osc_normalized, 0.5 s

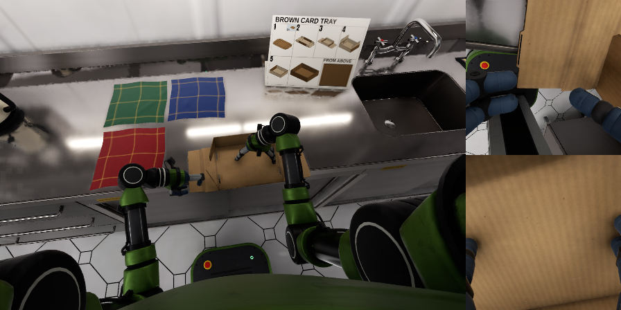R 481 -160 17, 0 0 -100, -17 -99 0, 126, tips 0 -75 146, 12 74 146, -12 74 147. L 391 96 25, 4 -39 -92, 9 -92 39, 44, tips 0 31 130, 12 -30 131, -12 -30 131. Base. Camera 96 -9 773, 48 -7 -87, -15 -99 0

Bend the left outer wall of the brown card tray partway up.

[0.000, 0.000, 0.000, 0.000, 0.000, 0.000, -0.86, 0.000, 0.000, 0.000, 0.000, 0.000, 0.000, 0.000, 0.000, 0.000, 0.000, -0.018, -0.156, -0.133, -0.009, 0.000, 0.30, 0.000, 0.000, 0.000, 0.000, 0.000, 0.000, 0.000, 0.000, 0.000, 0.000, 0.000, 0.000]
